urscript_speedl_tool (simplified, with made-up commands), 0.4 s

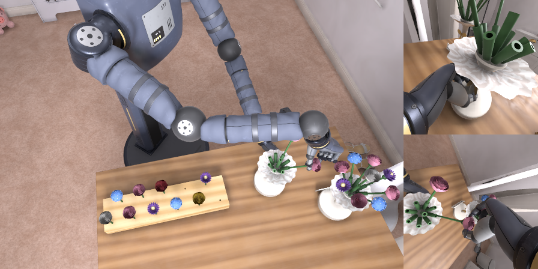R 337 804 362, -2 93 -38, 82 23 52, 20, tips 16 22 124, 16 69 125, 7 45 63, -10 43 56, -22 42 51. L 261 1053 417, -20 64 -74, -96 0 26, 9, tips 14 -28 124, 16 -60 125, 7 -46 62, -10 -43 56, -22 -42 51. Base. Camera 1095, -1 86 50, 100 1 0

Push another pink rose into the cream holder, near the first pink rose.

right: speedl(in_tool([0.008, -0.001, 0.005, 0.01, -0.01, -0.03]), a=5)
right: rq_move(242)
right: set_thumb([-0.001, 0.015, -0.005])
right: set_index([0.000, -0.013, -0.003])
right: set_middle([0.000, 0.000, 0.000])
right: set_ring([0.000, 0.000, 0.000])
right: set_little([0.000, 0.000, 0.000])
left: speedl(in_tool([0.000, 0.000, 0.000, 0.00, 0.00, 0.00]), a=5)
left: rq_move(255)
left: set_thumb([0.000, 0.000, 0.000])
left: set_index([0.000, 0.000, 0.000])
left: set_middle([0.000, 0.000, 0.000])
left: set_ring([0.000, 0.000, 0.000])
left: set_little([0.000, 0.000, 0.000])
set_base([0.000, 0.000, 0.000])
